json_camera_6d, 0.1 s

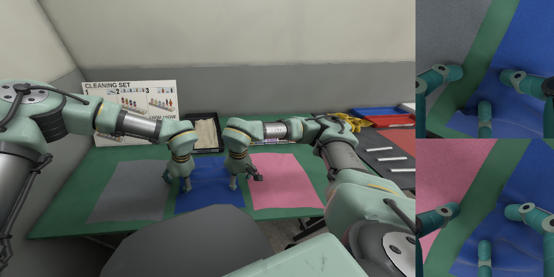R 118 157 550, 14 73 67, -99 14 4, 58, tips 0 -41 147, 31 18 146, -29 17 145. L -105 167 541, -14 74 66, 44 -55 71, 50, tips 0 29 144, 33 -19 147, -28 -16 145. Base. Head -17 43. Camera 507, 0 -73 -68
{"right": {"position": [0.118, 0.157, 0.550], "rotation": [0.067, 0.670, -0.740, -0.989, 0.145, 0.042], "gripper": 0.058, "thumb": [0.000, -0.041, 0.147], "index": [0.031, 0.018, 0.146], "middle": [-0.029, 0.017, 0.145]}, "left": {"position": [-0.105, 0.167, 0.541], "rotation": [-0.888, -0.387, 0.247, 0.438, -0.554, 0.708], "gripper": 0.050, "thumb": [0.000, 0.029, 0.144], "index": [0.033, -0.019, 0.147], "middle": [-0.028, -0.016, 0.145]}, "base": [0.000, 0.000, 0.000], "head": [-0.300, 0.750]}

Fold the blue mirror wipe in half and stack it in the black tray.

{"right": {"position": [0.120, 0.158, 0.554], "rotation": [0.067, 0.675, -0.735, -0.987, 0.151, 0.049], "gripper": 0.088, "thumb": [0.000, -0.044, 0.147], "index": [0.049, 0.028, 0.146], "middle": [-0.050, 0.029, 0.145]}, "left": {"position": [-0.107, 0.169, 0.545], "rotation": [-0.887, -0.390, 0.246, 0.439, -0.554, 0.708], "gripper": 0.084, "thumb": [0.000, 0.055, 0.145], "index": [0.036, -0.021, 0.146], "middle": [-0.047, -0.027, 0.146]}, "base": [0.000, 0.000, 0.000], "head": [-0.302, 0.750]}
